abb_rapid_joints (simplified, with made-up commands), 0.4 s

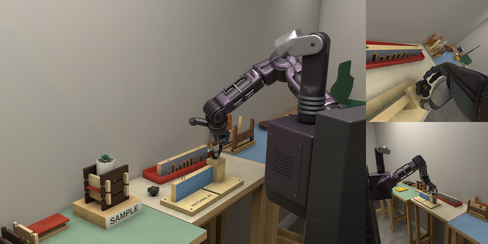R joints 125 10 -131 105 89 -76 133, 502 -56 125, 0 0 -100, 69 -73 0, 45, tips 4 13 103, 22 69 106, 1 71 106, -8 35 48, -18 34 44. Torso joints 625. Base. Camera -637 801 641, 81 -51 -28, -53 -85 1
MoveAbsJ [124.8,9.6,-130.9,104.9,88.5,-76.0,133.1], v10, fine, tool0;
g_MoveTo 44.8;
Set_thumb [4.0,12.6,103.5];
Set_index [22.0,69.2,105.7];
Set_middle [0.6,70.9,105.7];
Set_ring [-8.0,35.1,48.2];
Set_little [-18.1,34.4,43.7];
Set_torso [624.5];
Set_base [0.0,0.0,0.0];

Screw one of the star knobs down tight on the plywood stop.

MoveAbsJ [126.1,13.3,-131.9,110.1,81.0,-69.3,125.3], v60, fine, tool0;
g_MoveTo 50.7;
Set_thumb [11.6,7.5,104.5];
Set_index [19.6,71.0,105.3];
Set_middle [4.6,70.9,105.7];
Set_ring [-8.0,33.8,53.2];
Set_little [-17.9,33.2,49.0];
Set_base [0.1,0.1,0.0];
